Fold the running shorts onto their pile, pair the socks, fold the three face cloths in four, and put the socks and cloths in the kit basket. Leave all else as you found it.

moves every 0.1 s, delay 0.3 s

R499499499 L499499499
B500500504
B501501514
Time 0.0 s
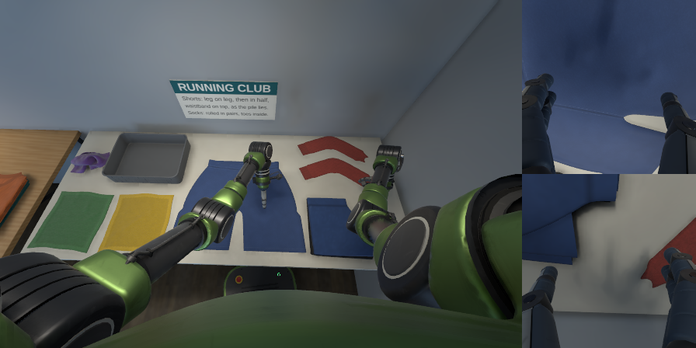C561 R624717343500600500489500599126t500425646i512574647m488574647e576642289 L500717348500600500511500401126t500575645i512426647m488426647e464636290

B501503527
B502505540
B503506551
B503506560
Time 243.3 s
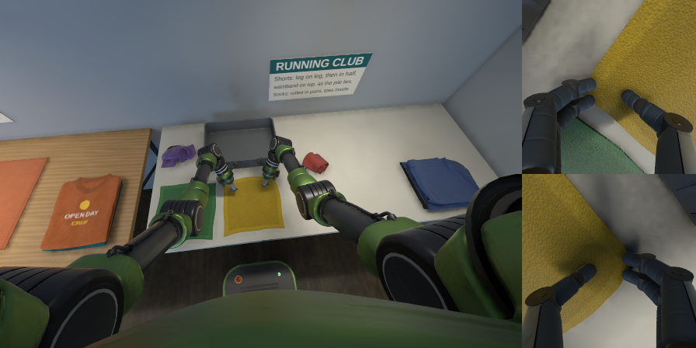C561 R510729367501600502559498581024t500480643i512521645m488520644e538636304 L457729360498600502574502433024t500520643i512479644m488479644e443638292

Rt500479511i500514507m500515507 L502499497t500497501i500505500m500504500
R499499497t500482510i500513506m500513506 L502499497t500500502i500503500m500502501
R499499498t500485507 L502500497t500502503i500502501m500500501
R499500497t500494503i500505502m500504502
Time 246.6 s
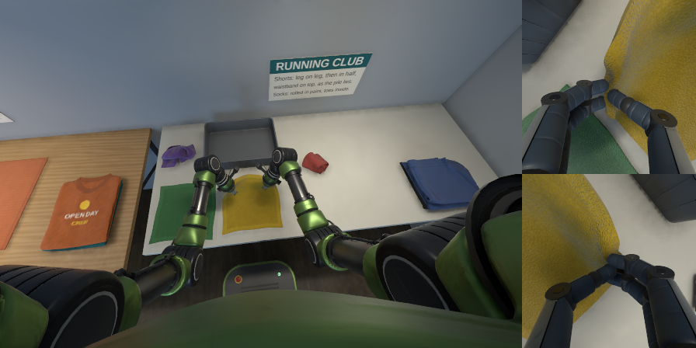C561 R509716360497595530559478577000t500500639i512507644m488502642e545651274 L460716353497596529574522436000t500507642i512491645m488491644e443651262

hold
R500497495503500500500 L500497495503500500500
R500494490506500501500 L501494491506500501500
R500491484510500501500 L501491485510500501500
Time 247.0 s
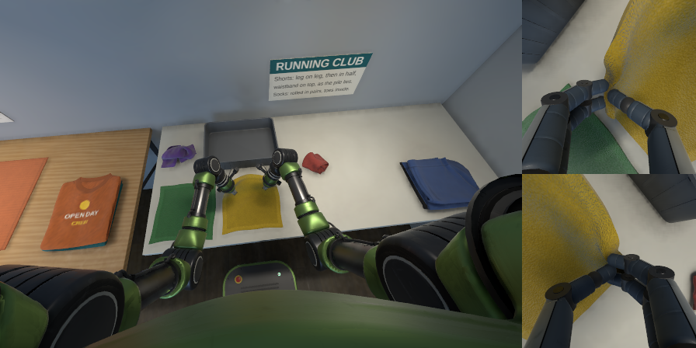C561 R509716359497595531559477577000t500500639i512507644m488502642e545651273 L460716352497595531574523437000t500507642i512491645m488491644e443652260

R500489479512499501500 L501489481512500502500
R501488477513499502500 L502488477513500501500
R501489476513500502500m500485492 L502489477513500501500
R501492476512500502500i500480490 L502492477513500501500
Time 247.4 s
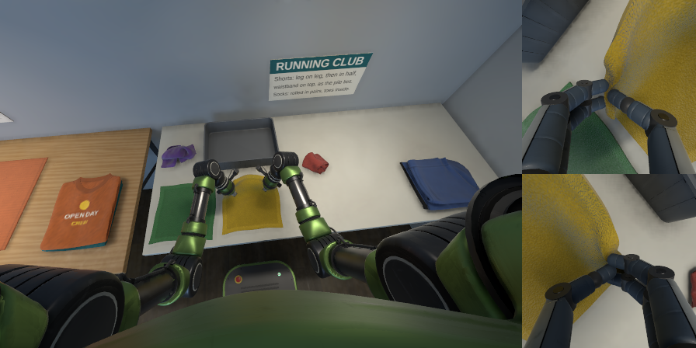C561 R509715357497594535559474576000t500500639i512507644m488502642e546652267 L460715351496594535574526438000t500507642i512491645m488491644e443653254

R501495475511500501500 L502495476512500502500
R502498475510500501500 L502497475510500501500
R503500475510500501500t500491508i500502504m500503505 L502499475509500501500
R503502475509500501500 L502502475508500501500
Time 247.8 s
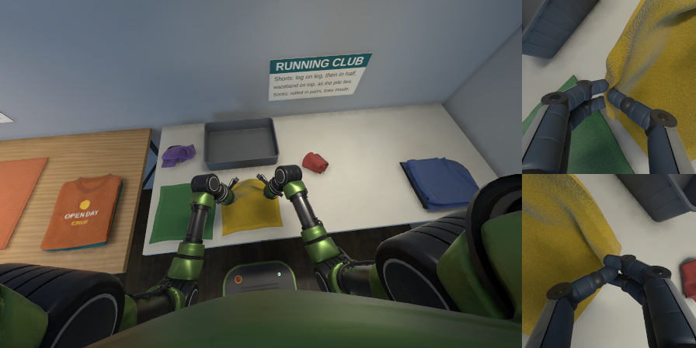C561 R509711350495587549560463571000t500502638i512502642m488501642e551654252 L461711344495587549573536443000t500506641i512491645m488491644e441654239

R502505475508500501500t500493506m500502503 L503505475508500501500
R502507475507500501500t500502499i500494497m500495497 L503507476507500501500
R502507479505500501500t500499501i500497499m500498499 L502507479506500500500
Rt500498501i500498499
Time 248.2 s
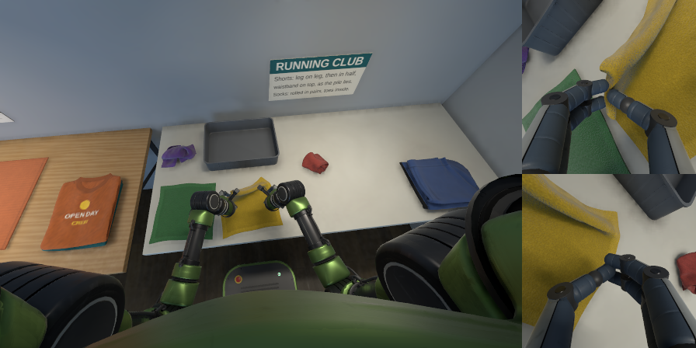C561 R510710342494580559560455566000t500499641i512503645m488503645e556653239 L461710336494580559573544448000t500506641i512491645m488491644e439653225

R501501495501500500500m500499500 L501502494
Rt500497501i500499499m500499500
Rm500500499
hold
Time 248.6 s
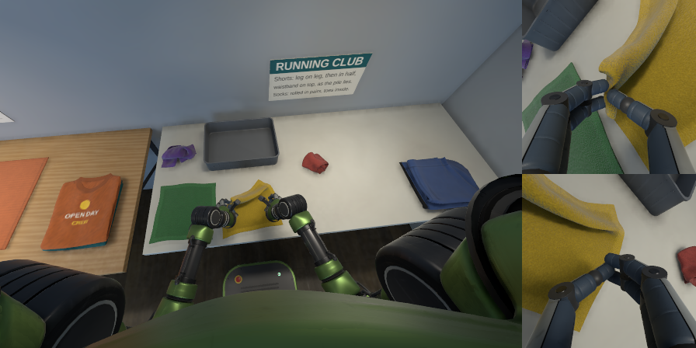C560 R510712334493575566561451563000t500498643i512504647m488503646e561651231 L462712328493575566572549452000t500506641i512491645m488491644e437651216

hold
R500499500 L500499500
R500498503498500500500t500496501i500500499m500501500 L500499504498500500500
R500497507495500500500t500493502i500503500m500504501 L499499509495500500500
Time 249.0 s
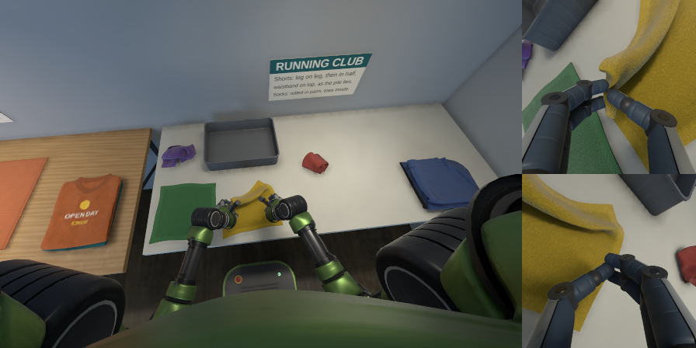C561 R510712334493575566561451563000t500498643i512504646m488503646e561651230 L462712328493575566573549452000t500506641i512491645m488491644e437651215

R500496513491501499500t500488502i500508500m500510501 L499498515492500499500
R500495517489501499500i500508501m500509501 L499498519489500499500
R500494519488500499500t500491501i500509501m500510501 L499498522488500499500
R500494519488500499500m500506500 L498498522488500499500
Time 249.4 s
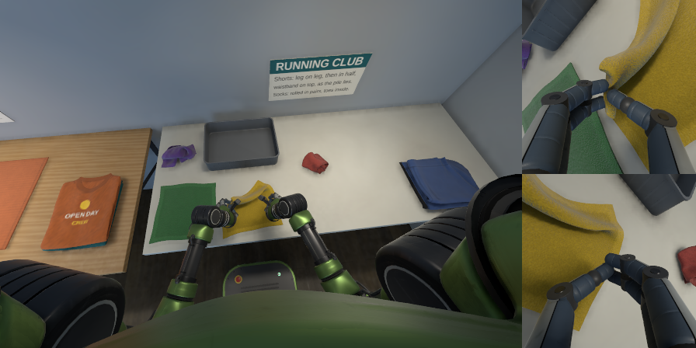C560 R510712335493576564561452564000t500497643i512504646m488504646e560652233 L462712329494576564572548451000t500506641i512491645m488491644e437651218

R500495518489500498500t500495500i500506500m500506500 L498498521489500499500
R500496517489500498500t500496501i500505500m500504500 L498498519489500499500
R500497516490500499500t500495500i500505499m500504500 L499498518489500499500
R500497516490500499500t500496500i500505500m500504500 L498498518489500499500
